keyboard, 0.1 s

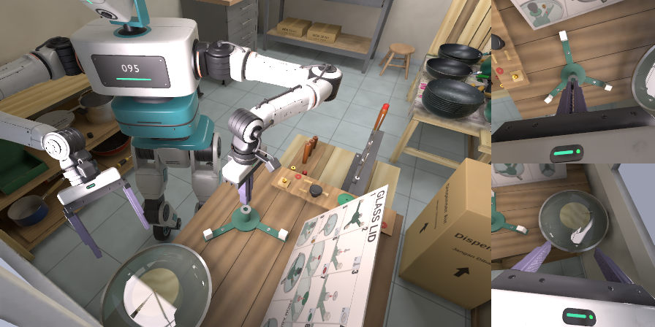R -306 596 333, 36 83 -43, -77 0 -64, 110. L 0 607 464, 0 100 0, -57 0 -82, 4. Base. Camera 716, 0 71 71, 100 0 0

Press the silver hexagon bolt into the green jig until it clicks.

L> f7 x4
